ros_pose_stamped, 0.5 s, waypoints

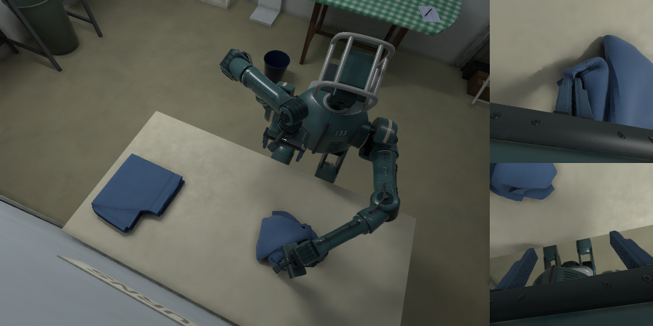R 334 -113 1138, 0 0 -100, 0 -100 0, 110. L 619 52 846, 13 -17 -98, -79 -61 0, 3. Base. Camera 822 -65 1915, -44 -16 -88, -41 91 4
right_pose: {position: {x: 0.3339, y: -0.1133, z: 1.1377}, orientation: {x: -1.000, y: 0.001, z: 0.000, w: 0.002}}
right_gripper: {position: 0.1100}
left_pose: {position: {x: 0.6187, y: 0.0523, z: 0.8457}, orientation: {x: 0.893, y: -0.438, z: 0.096, w: 0.047}}
left_gripper: {position: 0.0027}
base: {forward: 0.0000, left: 0.0000, turn_left: 0.000}

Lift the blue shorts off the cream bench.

right_pose: {position: {x: 0.3338, y: -0.1132, z: 1.1377}, orientation: {x: -1.000, y: 0.001, z: 0.000, w: 0.002}}
left_pose: {position: {x: 0.6054, y: 0.0864, z: 0.9052}, orientation: {x: 0.897, y: -0.420, z: 0.125, w: 0.060}}
left_gripper: {position: 0.0025}
base: {forward: -0.0002, left: 0.0001, turn_left: 0.000}
